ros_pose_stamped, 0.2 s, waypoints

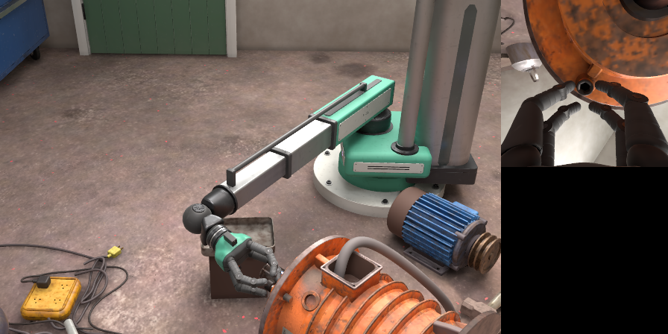R 378 912 299, -72 68 -17, -69 -67 26, 29, tips 19 -21 146, 18 24 147, -18 14 144, -18 -14 145. Camera 349 1907 1184, 6 -86 -51, -100 -6 -1
pose: {position: {x: 0.3783, y: 0.9120, z: 0.2992}, orientation: {x: -0.668, y: 0.375, z: 0.624, w: 0.155}}
gripper: {position: 0.0287}
thumb: {thumb_x: 0.0190, thumb_y: -0.0210, thumb_z: 0.1464}
index: {index_x: 0.0184, index_y: 0.0237, index_z: 0.1466}
middle: {middle_x: -0.0184, middle_y: 0.0138, middle_z: 0.1444}
ring: {ring_x: -0.0184, ring_y: -0.0140, ring_z: 0.1446}

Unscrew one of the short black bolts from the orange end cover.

pose: {position: {x: 0.3786, y: 0.9116, z: 0.2989}, orientation: {x: -0.665, y: 0.380, z: 0.625, w: 0.151}}
thumb: {thumb_x: 0.0180, thumb_y: -0.0219, thumb_z: 0.1464}
index: {index_x: 0.0184, index_y: 0.0217, index_z: 0.1466}
middle: {middle_x: -0.0184, middle_y: 0.0208, middle_z: 0.1457}
ring: {ring_x: -0.0184, ring_y: -0.0195, ring_z: 0.1457}
